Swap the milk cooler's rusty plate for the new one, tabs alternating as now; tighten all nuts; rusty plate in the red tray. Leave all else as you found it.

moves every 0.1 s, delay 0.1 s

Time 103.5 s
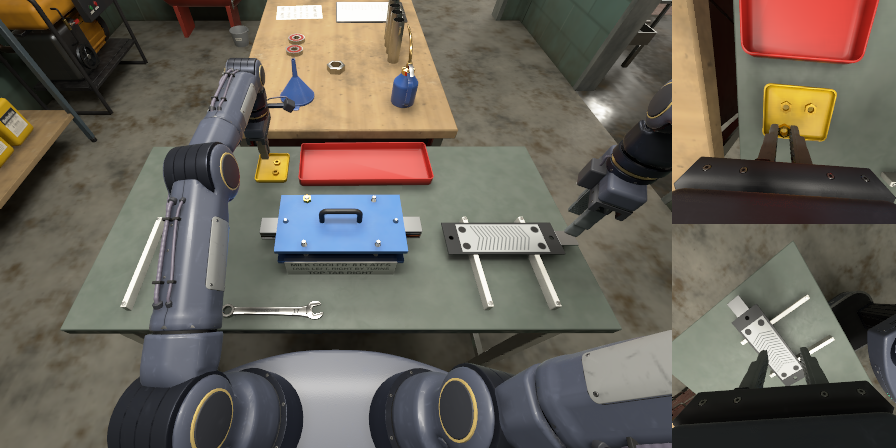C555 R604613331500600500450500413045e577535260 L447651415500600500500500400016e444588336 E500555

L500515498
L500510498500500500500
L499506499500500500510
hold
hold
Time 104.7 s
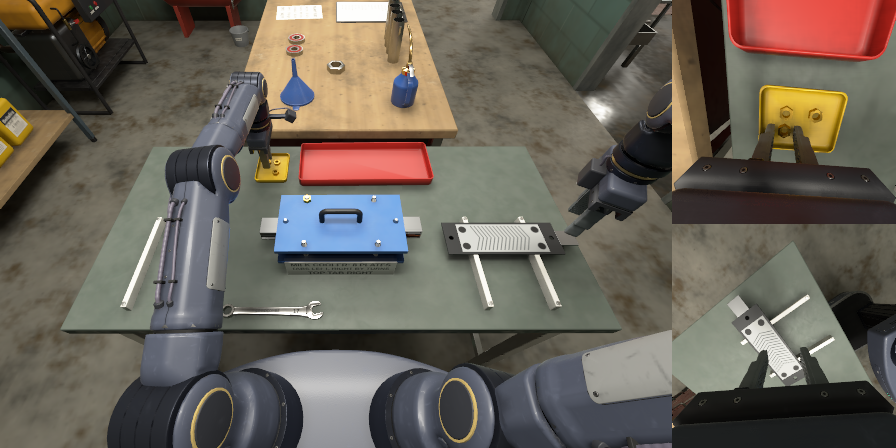C555 R604613331500600500450500413045e577535260 L447657415500600500500500400026e444590336 E500555

L506464488500504500500
L513454477500507500500
L518451469500508500500
L520455465500508500500
L523464461500509500500
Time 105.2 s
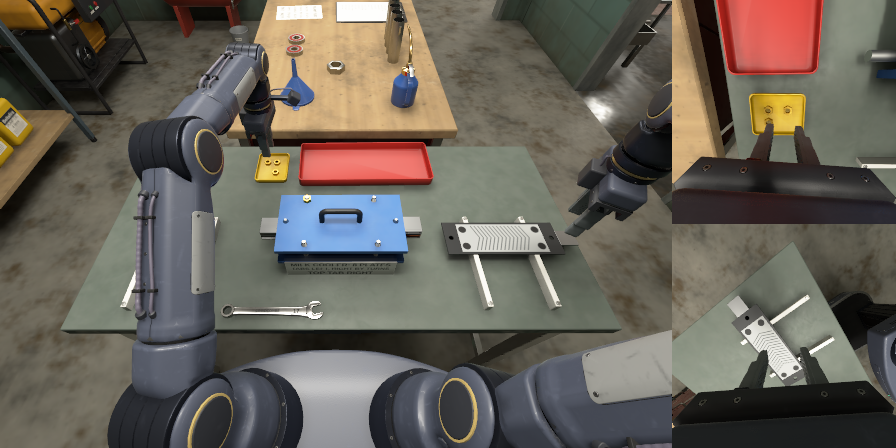C555 R604613331500600500450500413045e577535260 L453636405500600501490501401029e444571328 E500555

L526473455499509500500e505458466
L529483452499509500500
L531490449500509500500
L531496447500509500500
L529500448499508500500
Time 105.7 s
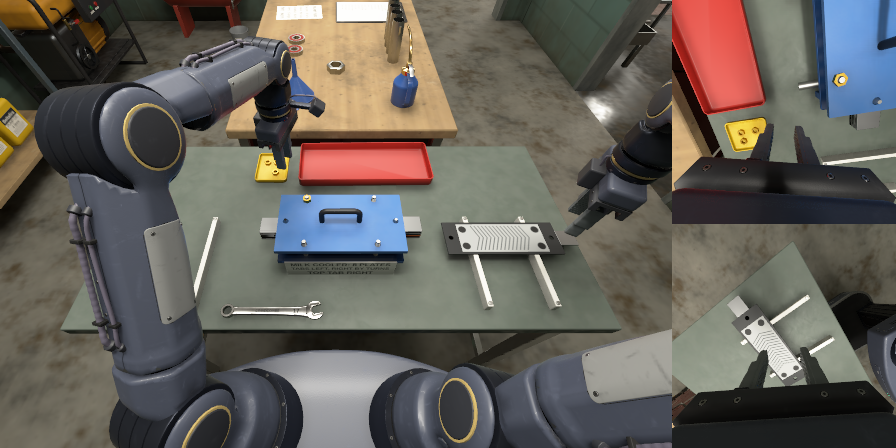C555 R604613331500600500450500413045e577535260 L469625380500600501473501404029e445548309 E500555

L529505451499508500500
L526509456499508500500
L516513472
L504514491
L499511499
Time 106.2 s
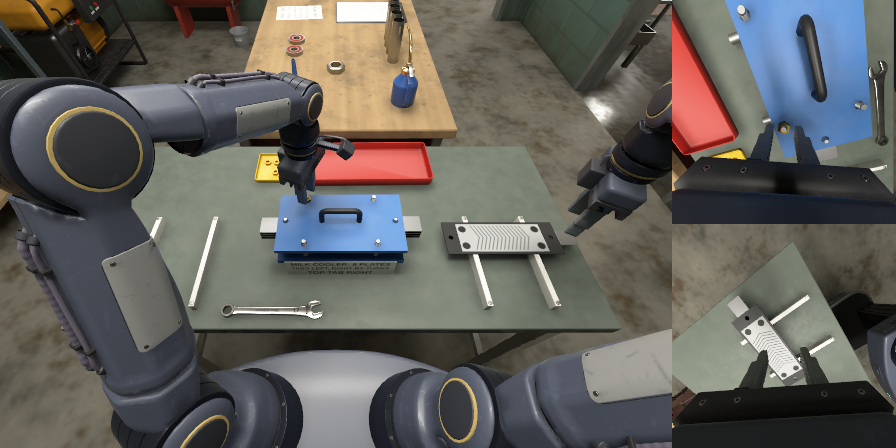C555 R604613331500600500450500413045e577535260 L481630360499600500462500408029e445540297 E500555

L499505500
hold
L499500499
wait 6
L498499499
hold
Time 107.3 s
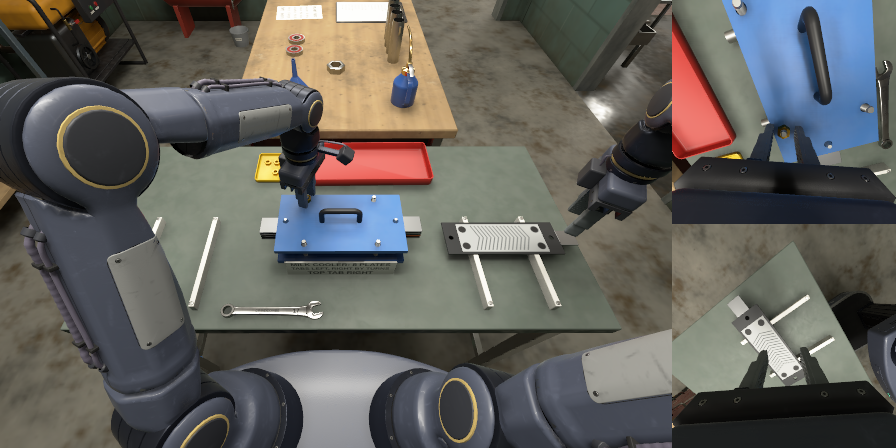C555 R604613331500600500450500413045e577535260 L481632360500600500462500408029e445541298 E500555

hold
hold
L501500502
L504500505
L509500503
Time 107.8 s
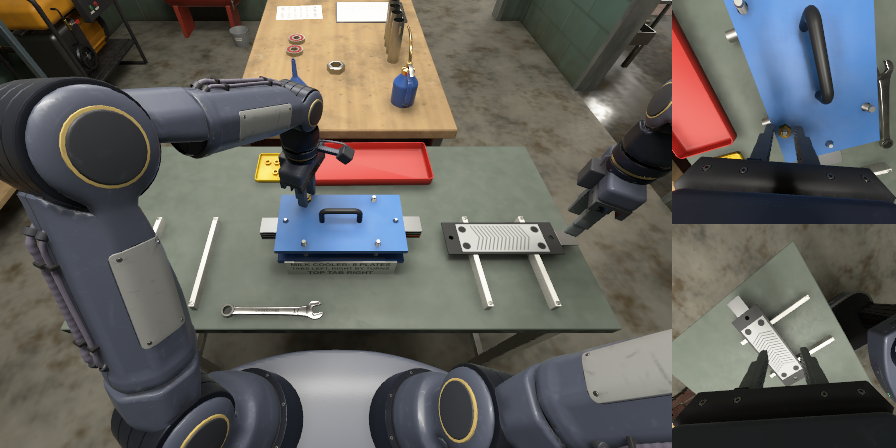C555 R604613331500600500450500413045e577535260 L481632360500600500462500408029e445541298 E500555

L514499500
L515498506501501499500
L512498515
L500498520
L486500515
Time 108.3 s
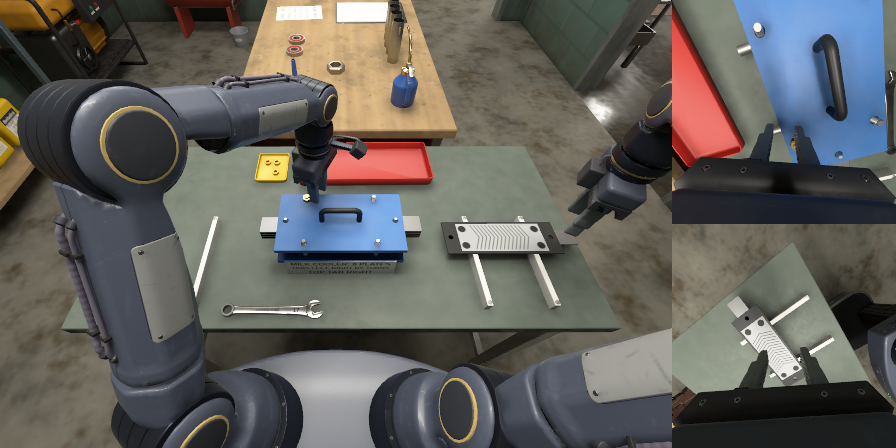C555 R604613331500600500450500413045e577535261 L487632364500600499461499408029e449543302 E500555

L478500509
L476500502
L482501491
L487501481
L501501480
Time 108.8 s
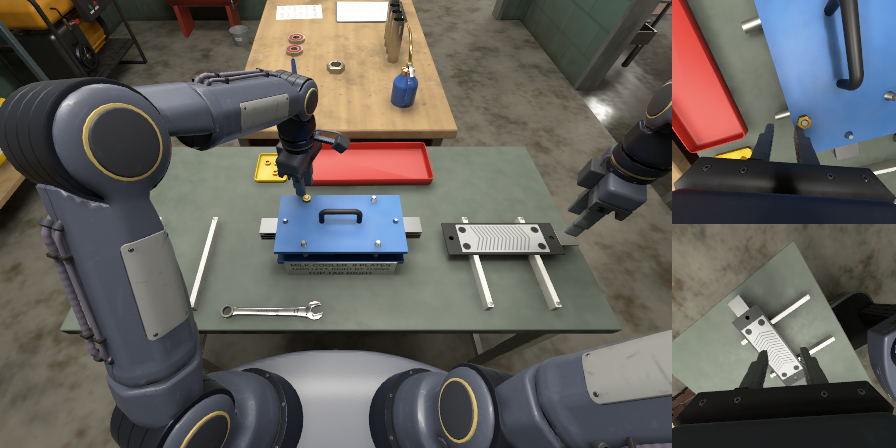C555 R604613331500600500450500413045e577535260 L479632366500600501461501408029e446543302 E500555

L512500484
L520500490
L520500496
L517499506
L510499515
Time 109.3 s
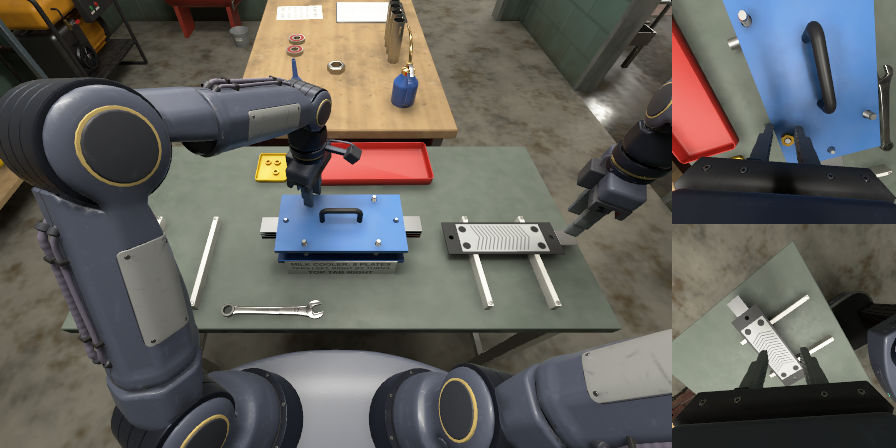C555 R604613331500600500450500413045e577535261 L485633361499600499461499408030e447542300 E500555

L498499519
L486500514e500503504
L478500509
L475500502
L481501491
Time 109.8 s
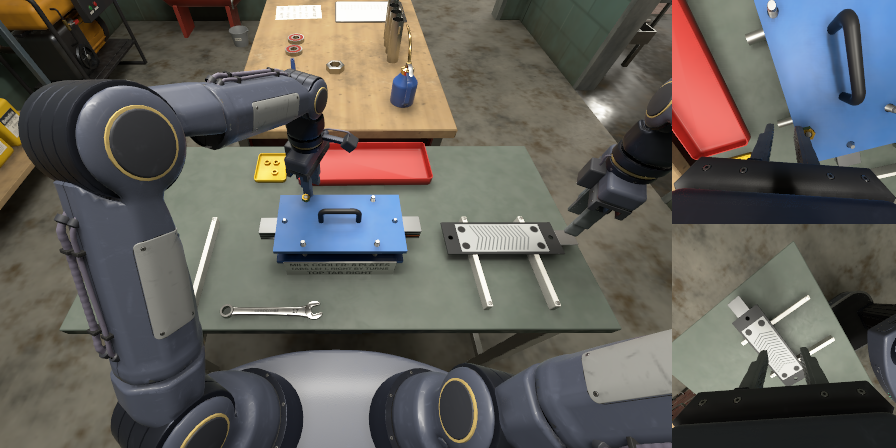C555 R604613331500600500450500413045e577535260 L482632368501600501461501408028e448544303 E500555

L486501481
L501501479
L511500485
L511500488
L503500491
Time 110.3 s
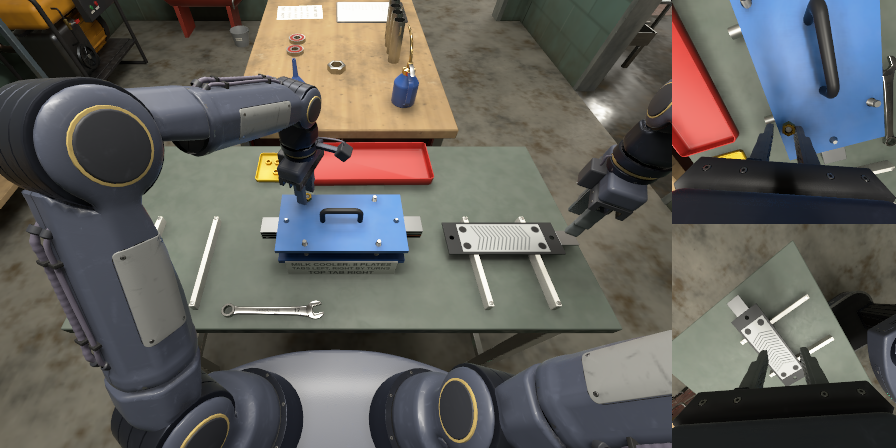C555 R604613331500600500450500413045e577535260 L481632361500600500461500408029e446541299 E500555

hold
hold
hold
hold
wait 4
L499497499500493500500
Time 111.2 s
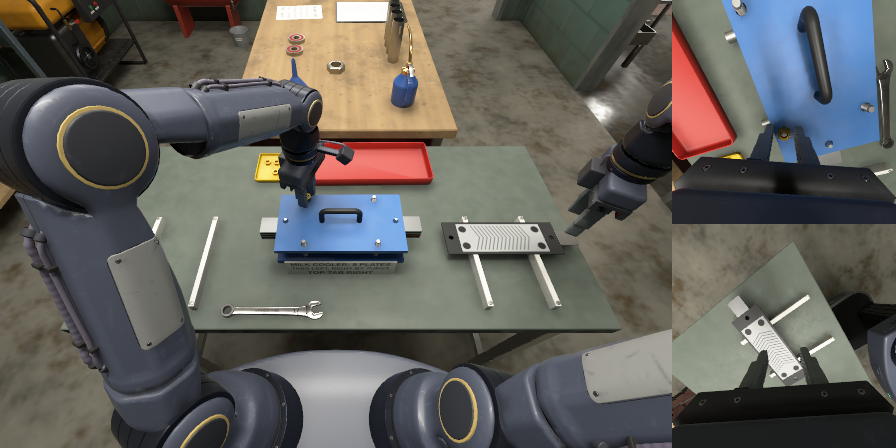C555 R604613331500600500450500413045e577535260 L481632360500600500461500408029e445541298 E500555

L499495499500487500471
L499496499500491500500
L499498499500497500500
hold
hold
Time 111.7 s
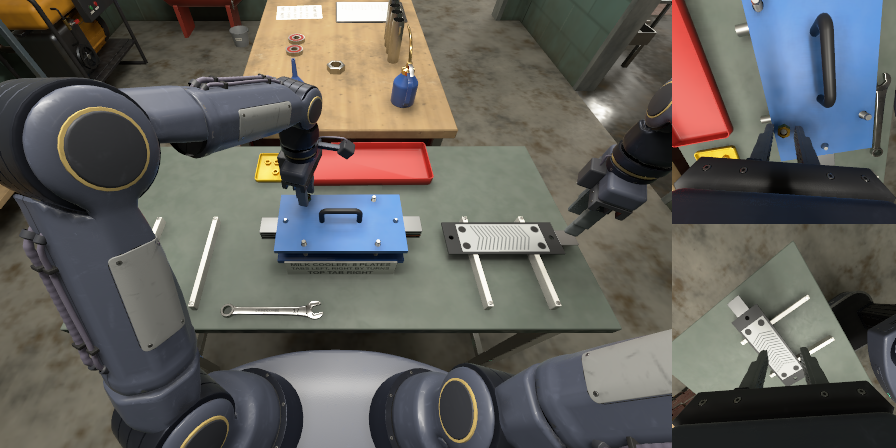C555 R604613331500600500450500413045e577535260 L481631360500600500473500404026e446540297 E500555

hold
hold
hold
L499499499500478500500
L499499499500455500500
L499499499500447500500
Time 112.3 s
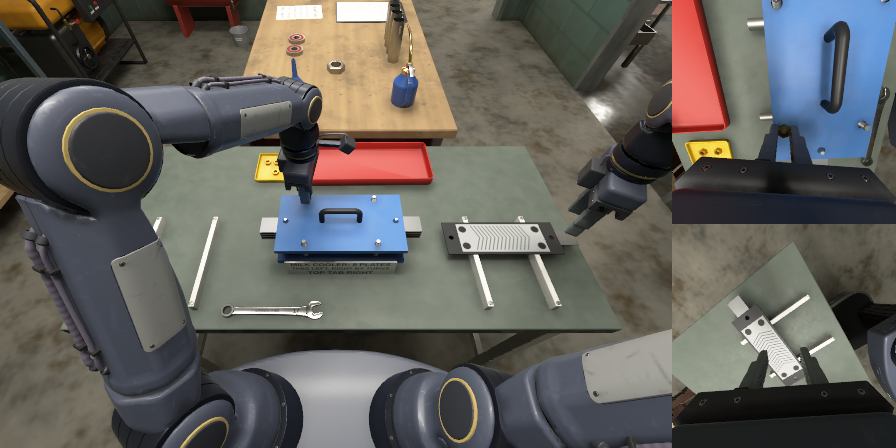C555 R604613331500600500450500413045e577535260 L481631360500600500495500400016e447540297 E500555

L499499499500446500500
L499498499500446500500e516497494
L499498499500445500500
L500498499500445500500
L499499499500447500500
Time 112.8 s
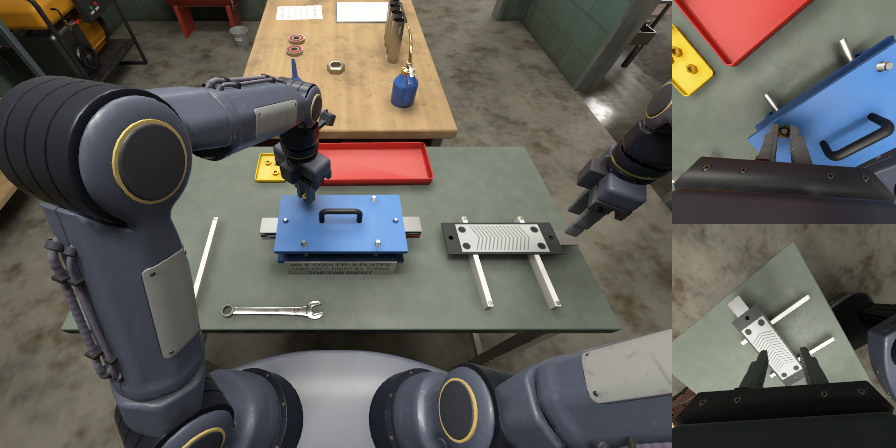C555 R604613331500600500450500413045e577535260 L481631360500600500583500444016e454539294 E500555

L499499499500446500500
L499499499501446500500
L499499499501446500500e520501493
L499499499500450499500
L499499499500470500500
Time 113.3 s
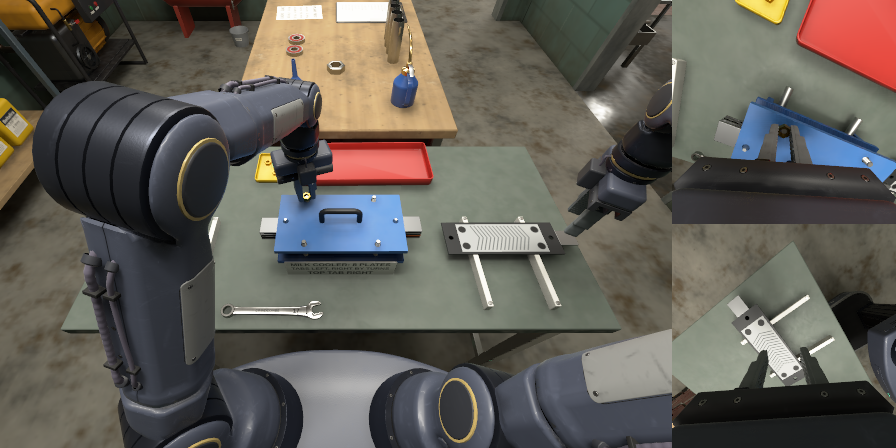C555 R604613331500600500450500413045e577535260 L481631360500600500591500540016e463539291 E500555

L499499499500489500500
hold
hold
L499492499
L497486502500504500500
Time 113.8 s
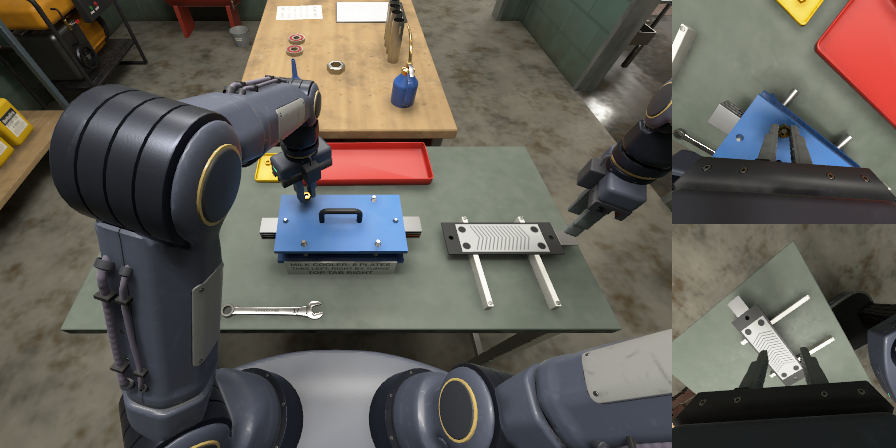C555 R604613331500600500450500413045e577535260 L481630360500600500583500556016e466539290 E500555

L487488516500520500500
L475495530500538500500
L469499538500546500500
L470499538500547500500
L471500537501548500500
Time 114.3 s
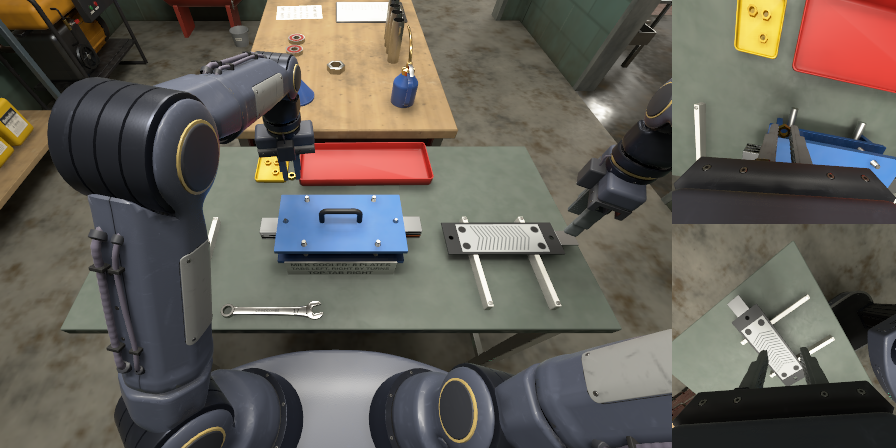C555 R604613331500600500450500413045e577535260 L471626373500600499600500503016e459542298 E500555

L472503536501548500500
L472508535501549500500e486523530
L474514533500549500500
L476523531500548500500
L475532531501548500500
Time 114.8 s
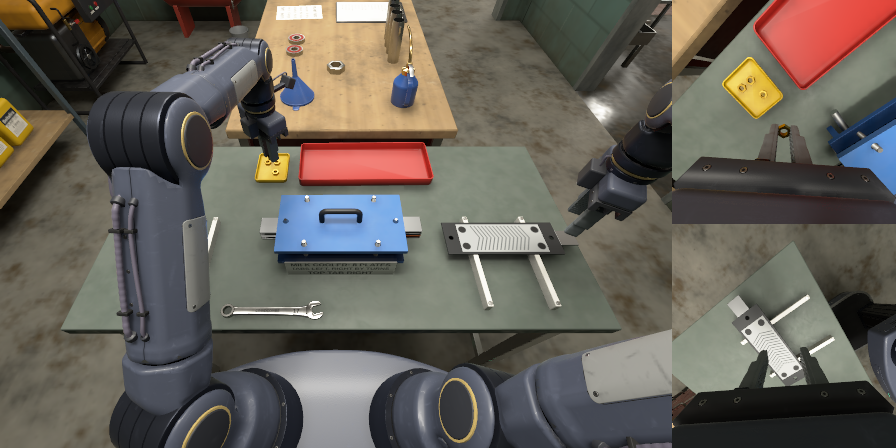C555 R604613331500600500450500413045e577535260 L456631393500600499564499423016e450554315 E500555

L477540529501548500500
L480542525501545500500
L489527514501527500500
L496510503501510500500
hold
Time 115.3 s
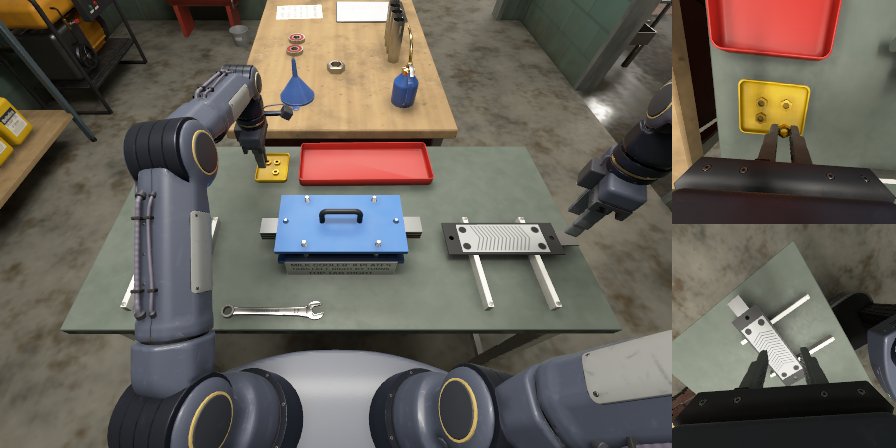C555 R604613331500600500450500413045e577535260 L447649405500600500500500400016e442572328 E500555

hold
hold
hold
L500499500
hold
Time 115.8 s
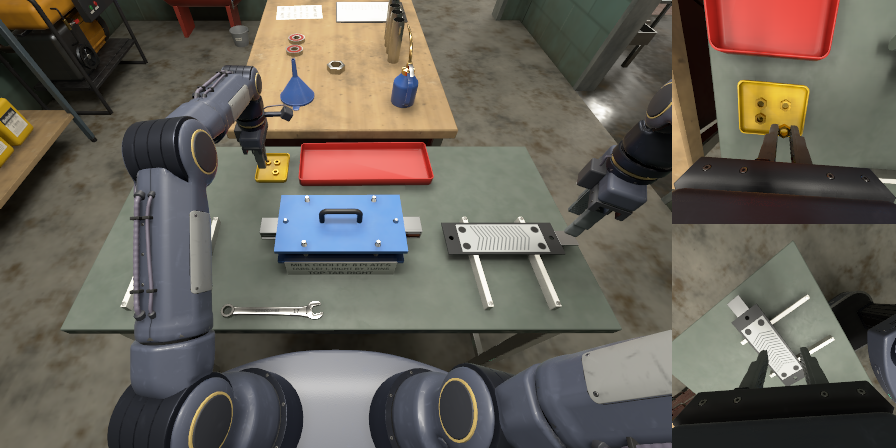C555 R604613331500600500450500413045e577535260 L447649405500600500500500400016e442571328 E500555

hold
hold
L500508498
L500516498
L500518499
L500514500
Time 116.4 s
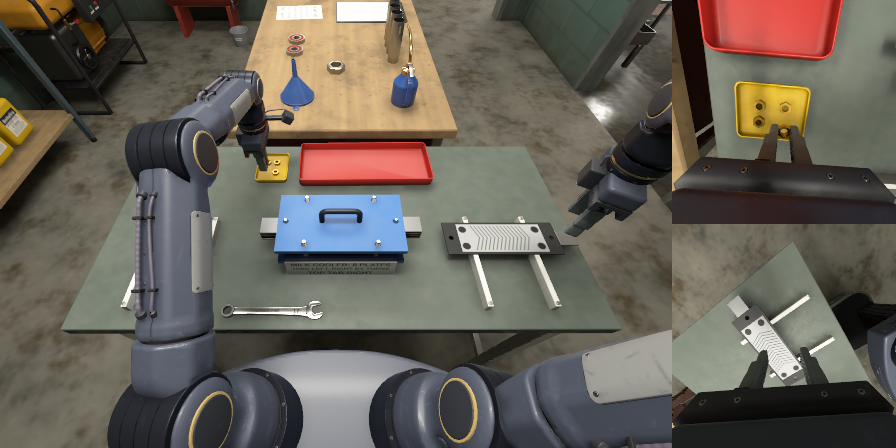C555 R604613331500600500450500413045e577535260 L447652405500600500500500400016e442573329 E500555

L500510499
L499506499500500500510
hold
hold
hold
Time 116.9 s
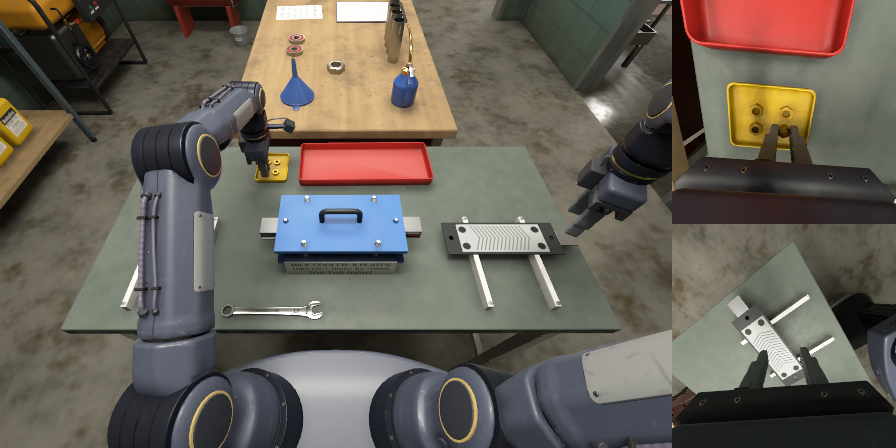C555 R604613331500600500450500413045e577535260 L447657405500600500500500400020e442575330 E500555

hold
hold
R474504506500493500540 L500485499
R448510514500486500540 L500468499500500500519
R438512516500483500540 L499454499
R439511516501483500540 L500447498
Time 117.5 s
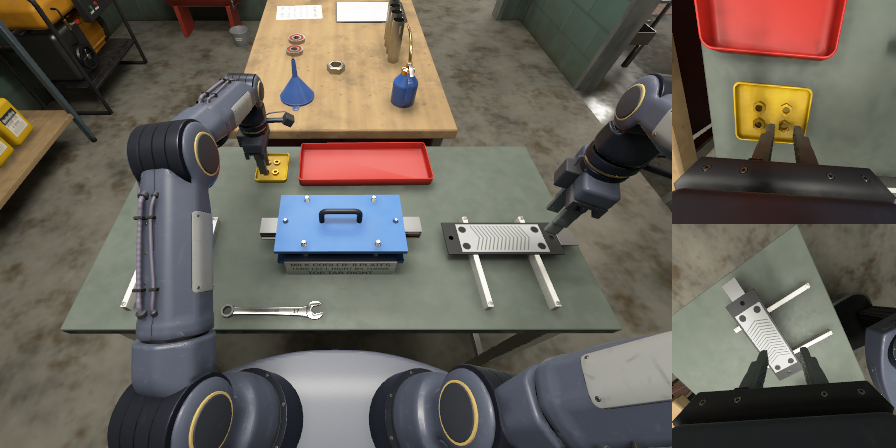C555 R593615334500600500460500408045e577535261 L447651405500600500500500400026e442572329 E500555

R439511516501483500540 L505443493
R438512516500482500540 L511444486
R438512516500482501530 L520454475
R442511515500484501500 L529468465
R464507508500490501500 L535483459
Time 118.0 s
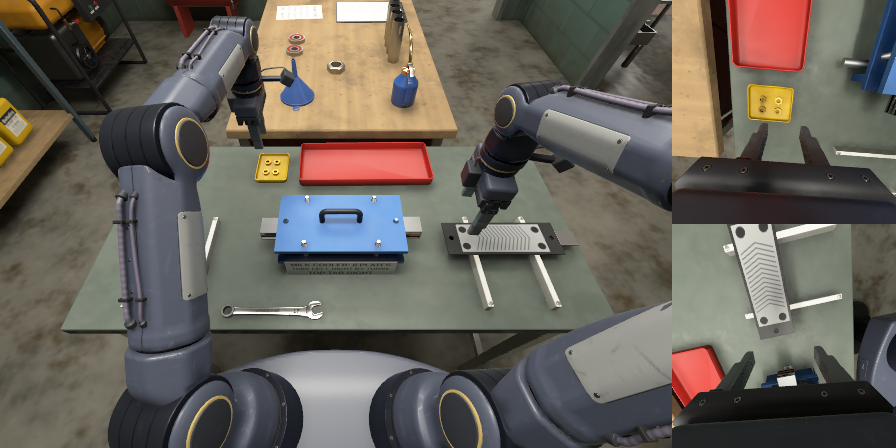C555 R560622343501600500491500400088e574535271 L452623399500600500500500400045e444560321 E500555

R488502502 L538493456e510469467
L539497455
L540499454
L538500455
L538499456
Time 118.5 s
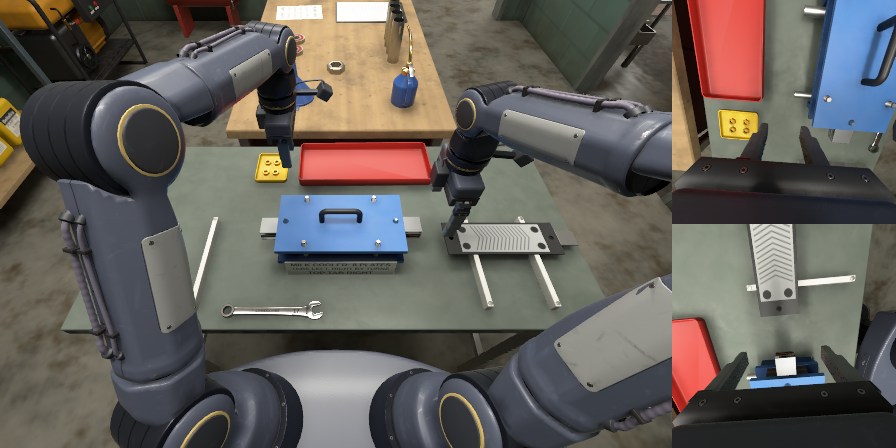C555 R551624346500600500500500400104e572536276 L473619376500600500500500400045e448544303 E500555

L540499454
L538499455
L539499455
L535499458
L522500474
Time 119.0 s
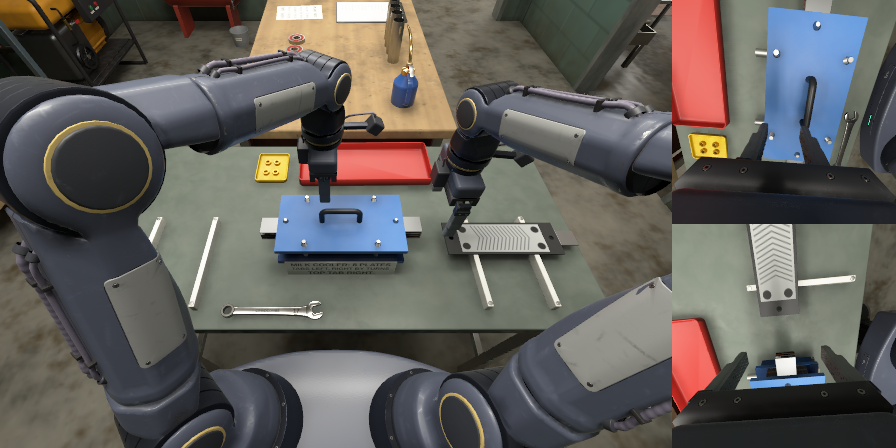C555 R551624346500600500500500400104e572536276 L494619352500600500500500400045e451537290 E500555

L506500491
hold
L499499500
R499499499
hold
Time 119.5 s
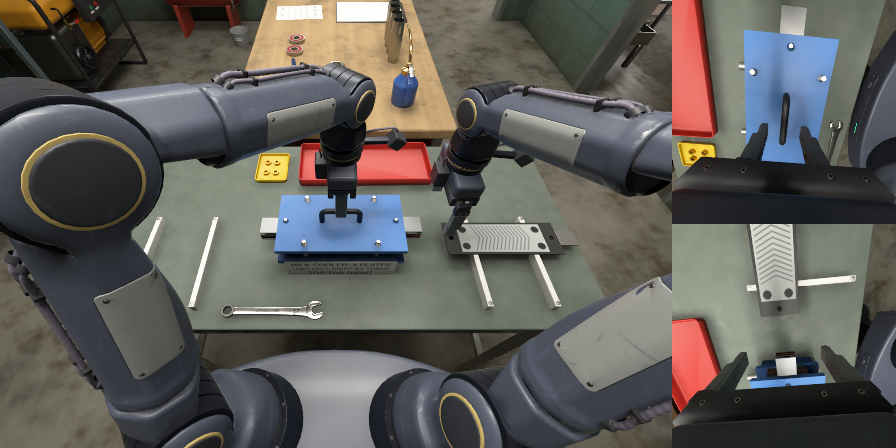C555 R551624346500600500500500400104e572536276 L500619345500600500500500400045e452536288 E500555

hold
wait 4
L500509498500500500491
L500518498
L500521498
L499518499
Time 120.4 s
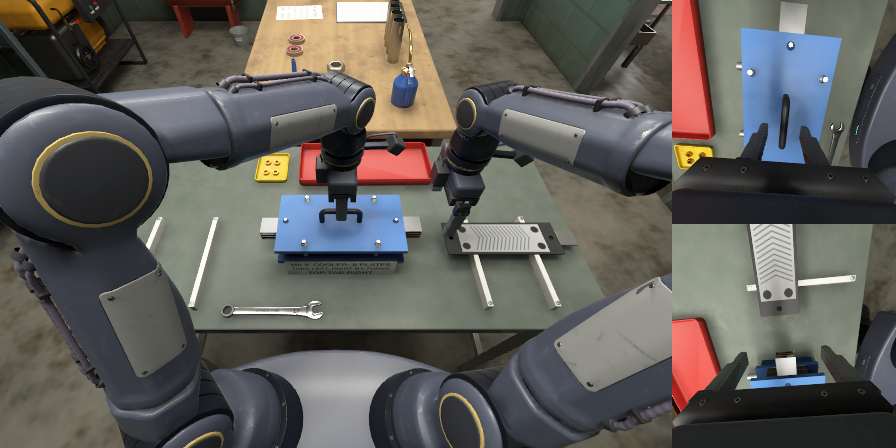C555 R551624346500600500500500400104e572536277 L500623345500600500500500400044e453536289 E500555

L499512499
L499506499501500499464
hold
L499500499500500500500
hold
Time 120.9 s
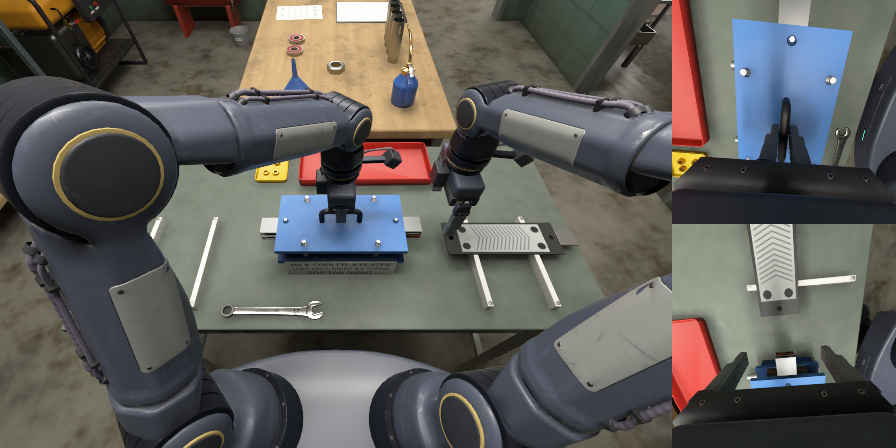C555 R551624346500600500500500400104e572536276 L500629345501600500500500400012e454537290 E500555

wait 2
L500497499
L500493499
L500486499
L500479499e499497493
L500477499
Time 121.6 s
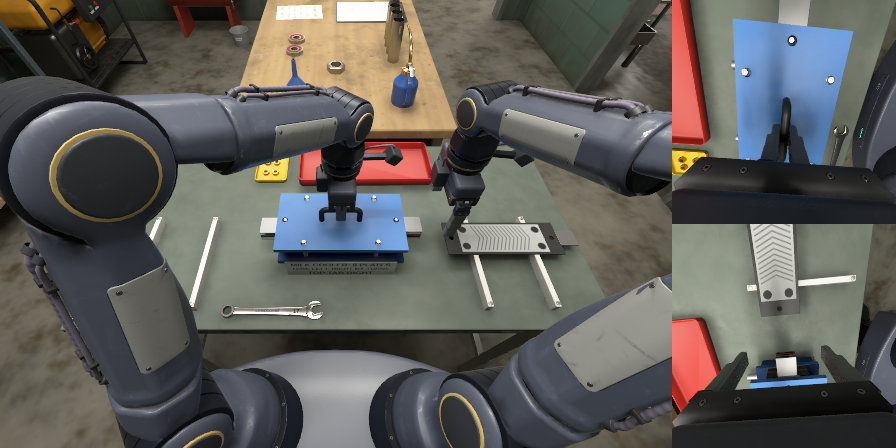C555 R551624346500600500500500400104e572536276 L500626345500600500500500400011e453537290 E500555

L496477499
L475481496
L452486493
L438492491
L436495491
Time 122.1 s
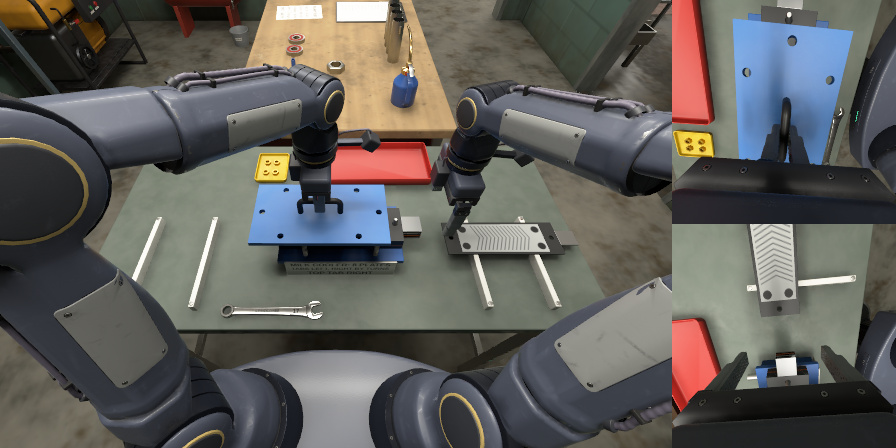C555 R551624346500600500500500400104e572536276 L486618343500600500500500400011e445534283 E500555

L437497491
L437497491
L438496491
L438496491
L437496491
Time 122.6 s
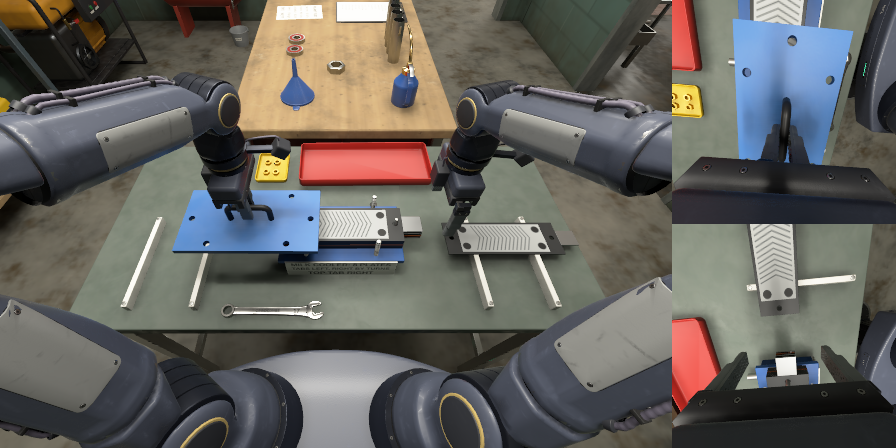C555 R551624346500600500500500400104e573536276 L452618339501600500500500400011e427533270 E500555

L436497491
L439498491
L440500491
L444512492
L451526494
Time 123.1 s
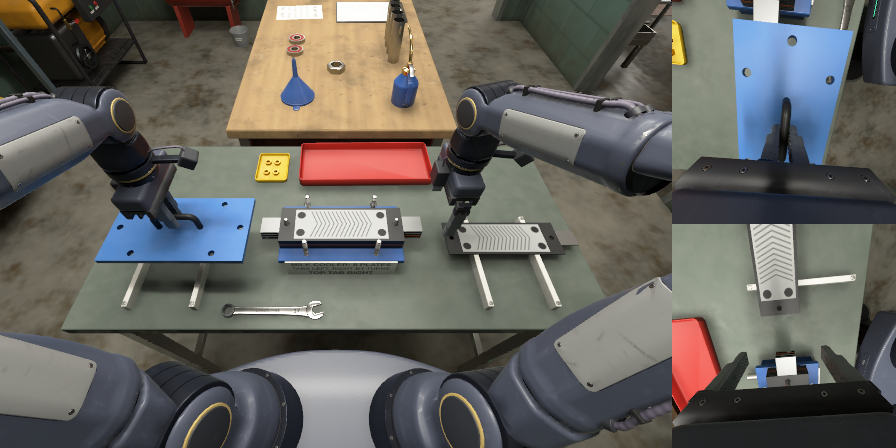C555 R551624346500600500500500400104e573536276 L418620334501600500500500400011e420534261 E500555

L467542495
L484549497e507502534
L495541498e507503532
L500524500500500501500e503504521
L502512499
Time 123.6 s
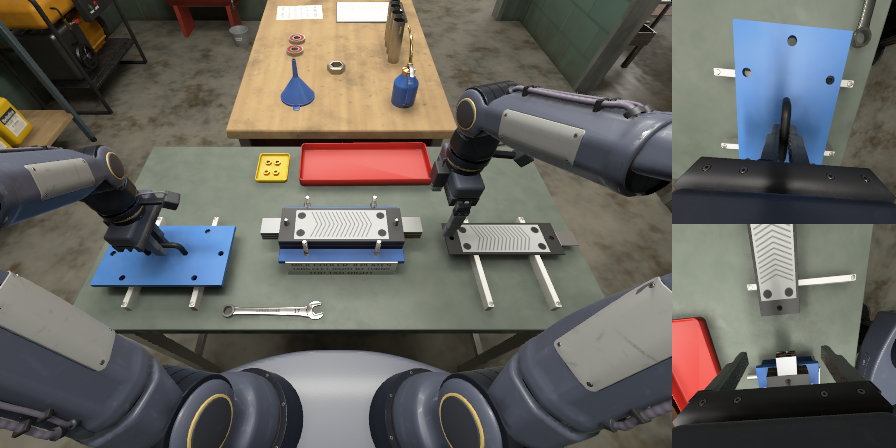C555 R551624346500600500500500400104e573536276 L405643333501600500500500400011e422535272 E500555

L502508499500500500525
L501503500
hold
hold
hold
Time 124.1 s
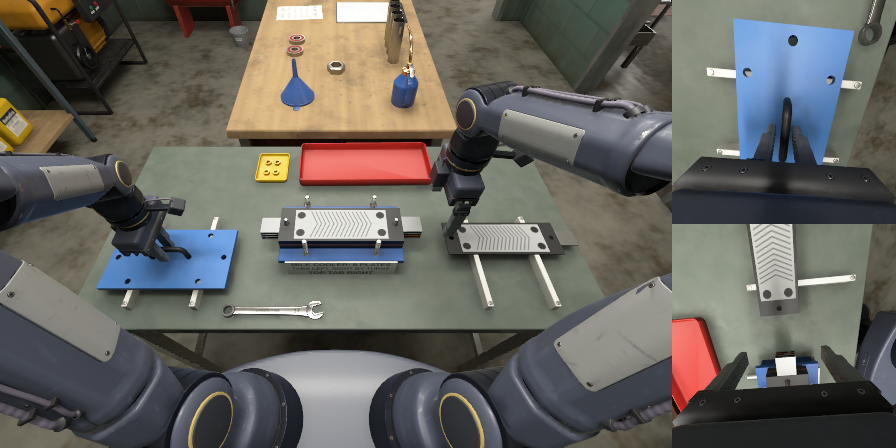C555 R551624346500600500500500400104e573536277 L405646333500600500500500400030e422536276 E500555

hold
hold
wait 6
L500489499
L501477499500500500540
L507461500500500500540
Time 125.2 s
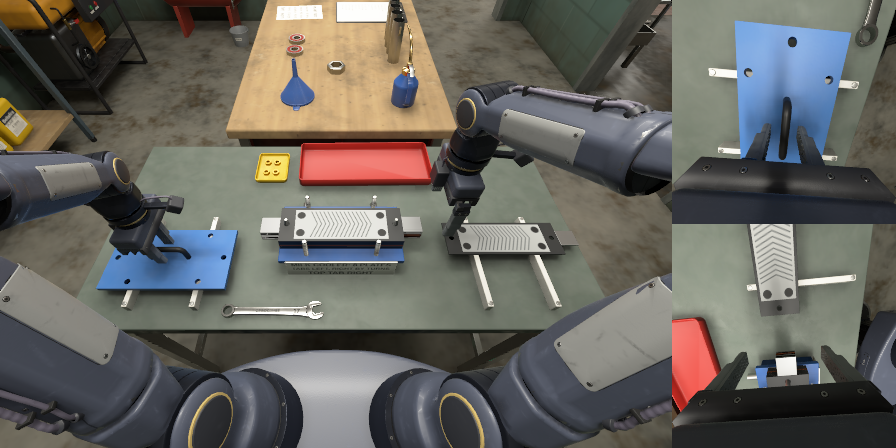C555 R551624346500600500500500400104e573536276 L405643333500600500500500400036e422536275 E500555

L517451501500500500540
L534457504500500500540
L550475506500500500540
L560489507500500500538
L562497507
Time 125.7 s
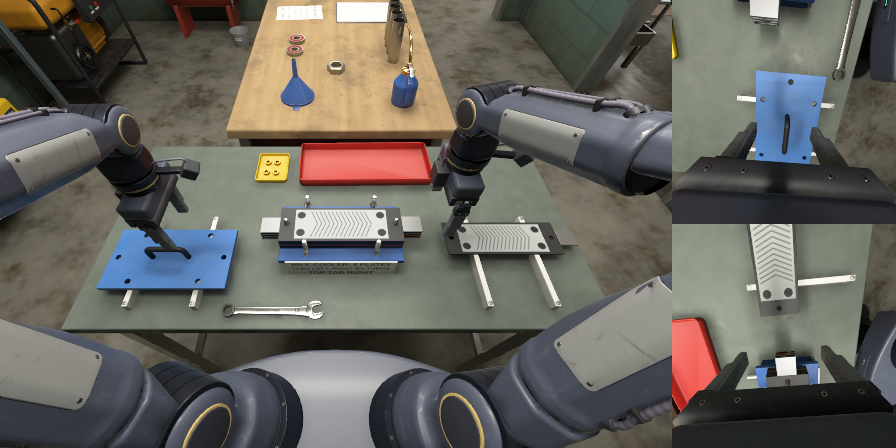C555 R551624346500600500500500400104e573536277 L422624335500600500500500400079e421534264 E500555

L561499507
L563500507
L562500507
L563500508
L563499508e531500523
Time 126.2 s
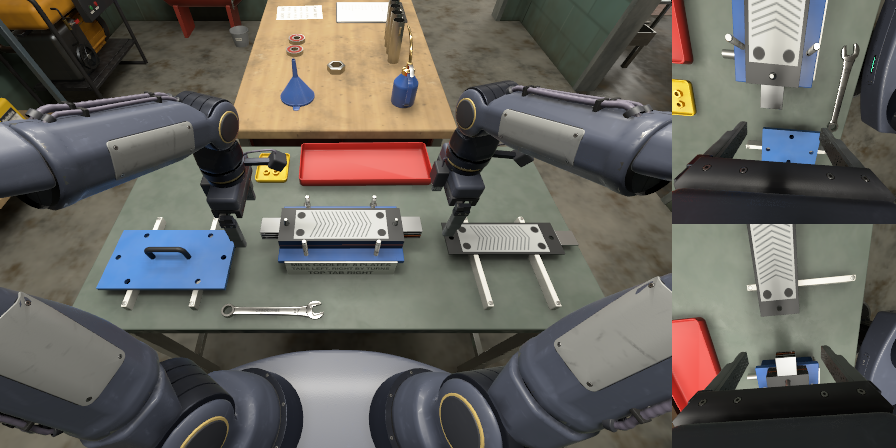C555 R551624346500600500500500400104e573536277 L456624340500600500500500400104e428533272 E500555

L562499507
L562499507
L561501507
L555508507
L547514505
